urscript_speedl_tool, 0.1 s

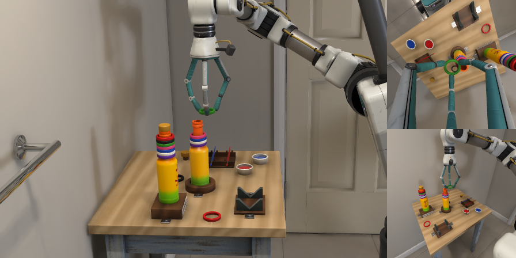R 21 406 1470, 0 100 0, -91 0 -42, 40, tips 0 -24 199, 24 14 199, -24 14 199. Camera 636, -1 30 95, 100 5 0

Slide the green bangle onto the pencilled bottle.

speedl(in_tool([0.021, 0.040, 0.036, 0.00, 0.00, 0.00]), a=5)
rq_move(218)
set_thumb([0.000, 0.000, 0.000])
set_index([0.000, 0.000, 0.000])
set_middle([0.000, 0.000, 0.000])
